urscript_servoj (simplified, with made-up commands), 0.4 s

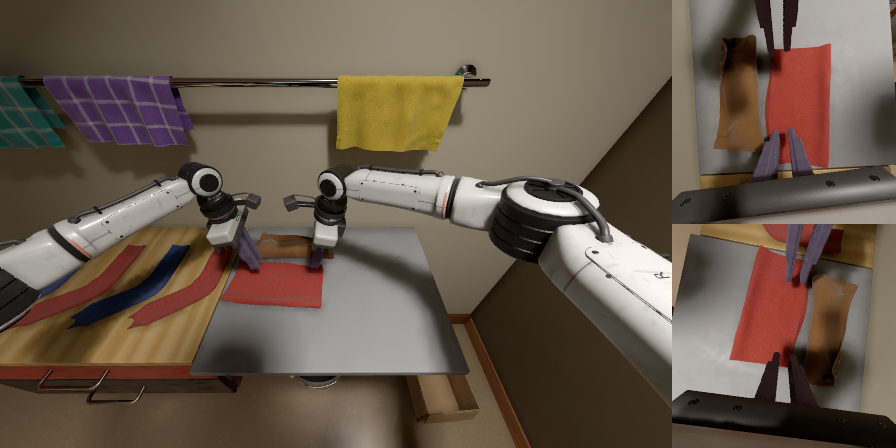R joints 86 4 -99 62 96 -67 -34, 542 59 823, 4 24 -97, 100 0 4, 16. L joints 68 40 -70 79 80 -86 -49, 542 223 818, 1 -17 -99, -100 -9 1, 16. Torso joints 328. Base. Head 0 42. Camera 154 1 1304, 74 0 -67, 0 -100 0
right: servoj([1.4938, 0.0722, -1.7194, 1.0865, 1.6712, -1.1752, -0.5865])
right: rq_move(223)
left: servoj([1.1918, 0.6979, -1.2158, 1.3769, 1.4032, -1.5071, -0.8616])
left: rq_move(222)
set_torso([0.328])
set_base([0.000, 0.000, 0.0000])
set_head([0.0017, 0.7329])

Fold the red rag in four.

right: servoj([1.5652, 0.2783, -1.7623, 1.4280, 1.5236, -1.0877, -0.4235])
right: rq_move(214)
left: servoj([1.2073, 0.6523, -1.2247, 1.4340, 1.3606, -1.5438, -0.5074])
left: rq_move(213)
set_torso([0.332])
set_base([0.000, 0.000, -0.0002])
